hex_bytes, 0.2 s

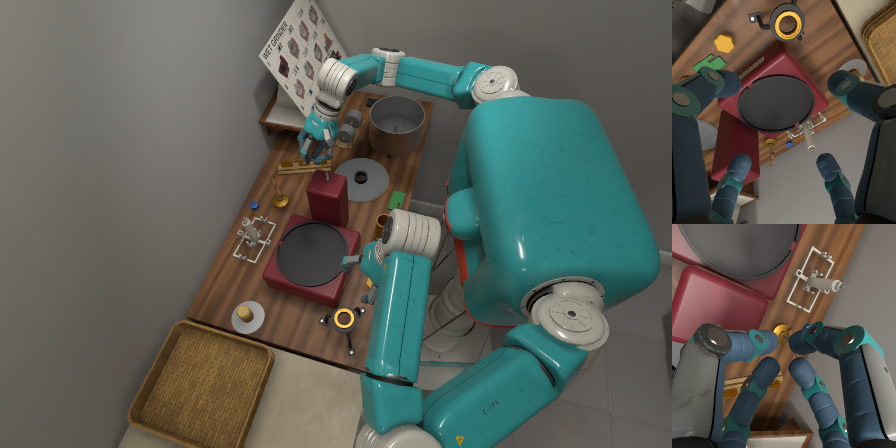R -101 694 625, -36 91 -22, -78 -17 61, 16, tips 0 -15 120, 14 0 119, 0 14 119, -14 0 119. L 32 665 283, -24 96 12, -23 7 -97, 79, tips 0 47 123, 46 0 123, 0 -46 123, -46 0 123. Base. Camera 1885, -5 85 52, 100 5 0

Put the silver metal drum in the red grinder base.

5C48207FB8118158B0CA480072B86792B8008A280092B8A16DB8008A280380580A8008008005F3800800800800800800800800800800800800800800800
